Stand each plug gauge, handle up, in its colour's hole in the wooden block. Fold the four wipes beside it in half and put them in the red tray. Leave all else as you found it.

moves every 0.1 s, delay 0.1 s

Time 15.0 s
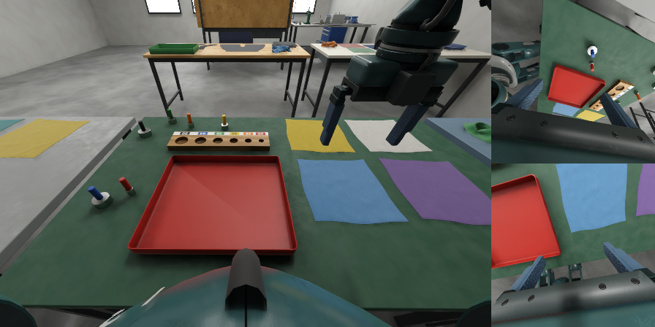C543 R550546314500600501600500500110e613504275 L390535304540591505487500599110e437474274 E500543

B505500500
B507500500
B508500500
B509500500
B509500500
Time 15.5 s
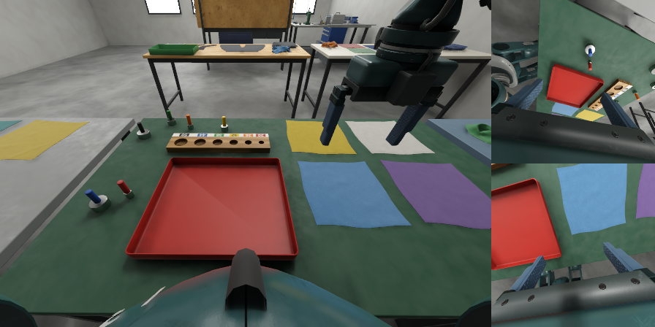C543 R550546314500600501600500500110e613504275 L390535304540591505487500599110e437474274 E500543

B509500500
B510500500
B510500500
B510500500
B509500500
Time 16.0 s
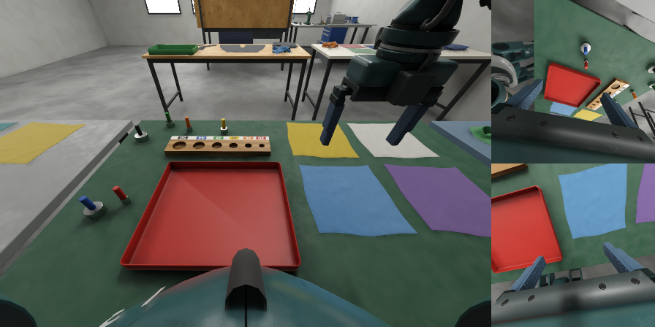C543 R550546314500600501600500500110e613504275 L390535304540591505487500599110e437474274 E500543

B508500500
B507500500
B506500500
B504500500
B502500500
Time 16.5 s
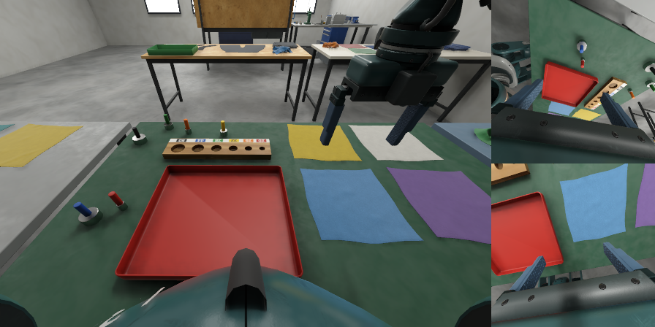C543 R550546314500600501600500500110e613504275 L390535304540591505487500599110e437474274 E500543

hold
hold
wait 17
L499501499
L498502499499499501500
L496503497497499501500
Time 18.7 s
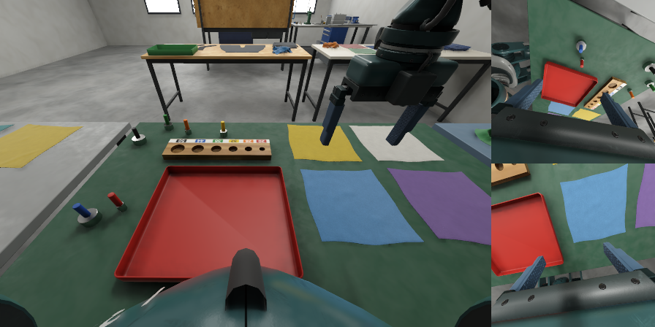C543 R550546314500600501600500500110e613504275 L390535304540591505487500599110e437474274 E500543

L494505496496499502500
L492507495495498503500
L491508493494498503500
L489508492494497503500e499508512
L487509490492497504500e499510514
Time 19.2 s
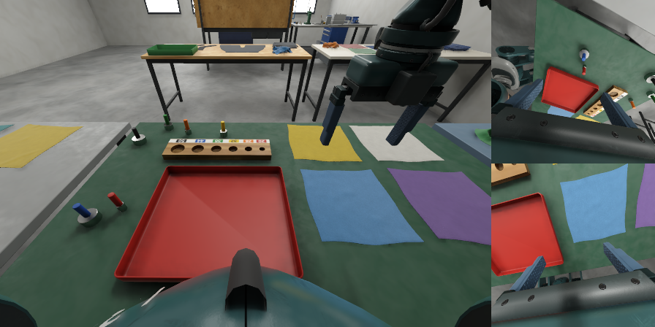C543 R550546314500600501600500500110e613504275 L387538301536593499484508598110e436476277 E500543

L486510488491497505500e499511514
L484510486490497506500e498512515
L483510484489496506500e498514516
L482509482487496507500e497515517
L481508481486496508500e498517518
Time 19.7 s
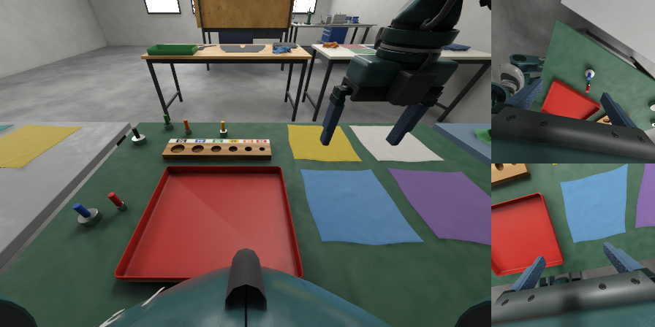C543 R550546314500600501600500500110e613504275 L378543294528595484476523594110e435482285 E500543

L480506479485496508500e497520519
L480505477484496509500e497522519
L480502475483496510500e497523519
L480499475482496510500e497526519
L481495475480497510500e496528518
